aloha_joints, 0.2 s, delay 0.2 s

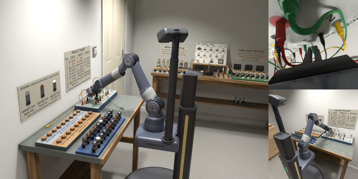R joints 11 38 87 -72 24 89, 645 -202 83, 60 -51 -62, 64 77 -1, 10. Torso joints 378. Base. Camera -168 1675 767, 21 -93 -29, -97 -23 3
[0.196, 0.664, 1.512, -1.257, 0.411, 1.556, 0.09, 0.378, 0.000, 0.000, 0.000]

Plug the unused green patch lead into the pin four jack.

[0.197, 0.656, 1.509, -1.235, 0.413, 1.532, 0.00, 0.378, 0.000, 0.000, 0.000]
